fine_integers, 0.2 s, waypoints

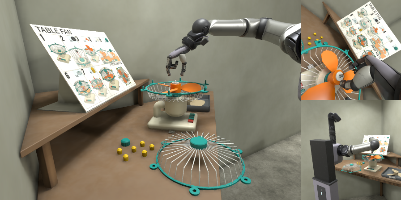R 485 -235 987, 3 1 -100, 96 26 3, 24, tips 13 14 105, 12 65 105, 5 36 62, -8 34 55. Base. Camera 349 541 1096, 30 -92 -27, -95 -30 -4
48470,-23473,98662,18948,24836,382,2410,1262,1385,10471,1240,6470,10541,534,3640,6214,-829,3355,5504,0,0,0

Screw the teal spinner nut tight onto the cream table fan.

48368,-23479,98981,18959,24850,373,2468,1221,1337,10429,1246,6552,10537,535,3643,6227,-831,3354,5514,-7,10,-2
